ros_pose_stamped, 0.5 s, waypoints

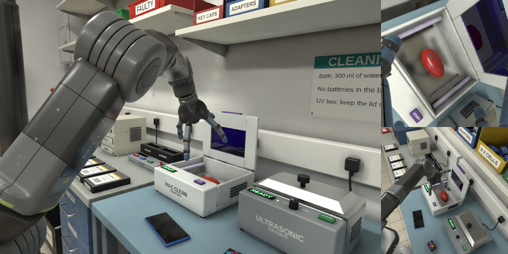R 304 544 209, 28 42 -86, 89 -46 6, 150, tips 0 -85 146, 110 0 133, 0 85 147, -109 0 133. Camera 317 -290 385, -6 98 -17, 100 7 2
pose: {position: {x: 0.3040, y: 0.5435, z: 0.2090}, orientation: {x: -0.819, y: -0.510, z: -0.237, w: 0.111}}
gripper: {position: 0.1501}
thumb: {thumb_x: 0.0000, thumb_y: -0.0853, thumb_z: 0.1465}
index: {index_x: 0.1096, index_y: 0.0000, index_z: 0.1334}
middle: {middle_x: 0.0005, middle_y: 0.0847, middle_z: 0.1466}
ring: {ring_x: -0.1091, ring_y: 0.0000, ring_z: 0.1334}

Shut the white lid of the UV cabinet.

pose: {position: {x: 0.3179, y: 0.5572, z: 0.2310}, orientation: {x: -0.829, y: -0.479, z: -0.265, w: 0.118}}
gripper: {position: 0.1309}
thumb: {thumb_x: 0.0000, thumb_y: -0.0726, thumb_z: 0.1469}
index: {index_x: 0.1147, index_y: 0.0000, index_z: 0.1288}
middle: {middle_x: 0.0005, middle_y: 0.0721, middle_z: 0.1466}
ring: {ring_x: -0.1142, ring_y: 0.0000, ring_z: 0.1289}
